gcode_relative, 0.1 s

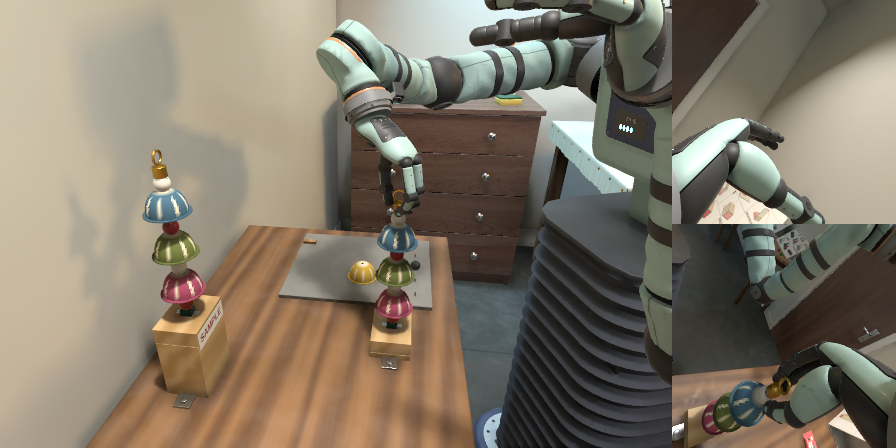R 528 75 240, -1 0 -100, -34 94 1, 20, tips 12 23 104, 20 56 105, 5 56 105. L 546 315 475, 94 -35 1, -33 -88 -34, 81, tips 13 10 103, 18 -89 104, 3 -90 105. Base. Camera 690 601 483, -13 -88 -45, -99 16 -1

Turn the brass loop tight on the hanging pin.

T1 G91 G1 X0.0 Y0.0 Z0.0 A0.0 B-0.1 C2.1 S12.6
T1 M100 (thumb) 0.0 1.0 0.0
T1 M100 (index) 0.0 -1.5 0.0
T1 M100 (middle) 0.0 -1.1 0.0
T2 G91 G1 X-0.1 Y0.5 Z-0.1
